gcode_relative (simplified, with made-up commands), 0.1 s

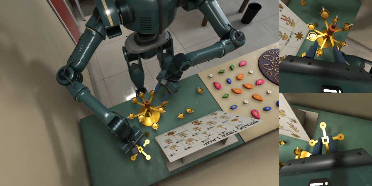R 592 -298 160, 41 19 -89, 44 -90 0, 22. L 399 -109 219, 14 -50 -85, -97 -26 0, 50. Base. Camera 691 -263 913, -45 8 -89, 36 93 -9

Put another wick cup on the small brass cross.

T1 G91 G1 X-9.9 Y1.9 Z14.8 A0.0 B0.0 C3.9 S0.2
T2 G91 G1 X-2.4 Y22.1 Z-8.8 A0.7 B0.2 C4.1 S50.0
